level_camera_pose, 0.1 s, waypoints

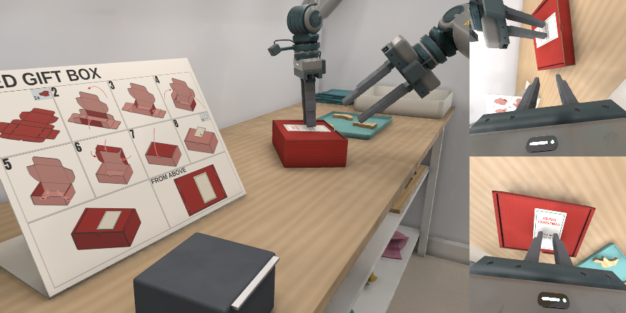R 201 227 1085, 10 99 1, -5 0 100, 27. L 272 164 918, -70 68 23, 70 71 3, 44. Base. Camera 315, 0 29 96, 100 0 0
R550557521510599501495500600027 L568541479430568523570571503044 B500500500

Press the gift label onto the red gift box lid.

R554558522510599500494500600027 L568541479430568523571571504044 B501500500
